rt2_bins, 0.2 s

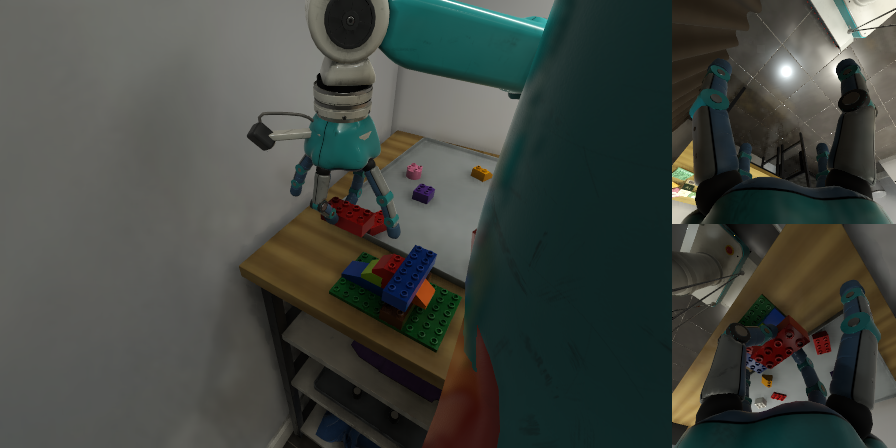R 294 -361 119, 0 0 -100, -5 -100 0, 25, tips 0 -18 122, 76 0 122, 0 20 123, -76 0 122. L 99 518 185, 0 0 -100, 0 -100 0, 126, tips 0 73 123, 73 0 123, 0 -73 123, -73 0 123. Base. Head -58 40. Camera 120 -72 375, 41 -65 -64, -85 -53 0

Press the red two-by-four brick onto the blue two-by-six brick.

0 128 128 128 128 128 128 234 128 128 128 128 128 128 128 128 128 128 128 128 128 128 128 128 128 128 0 128 128 128 128 128 128 128 128 128 128 128 128 126 128 128 128 128
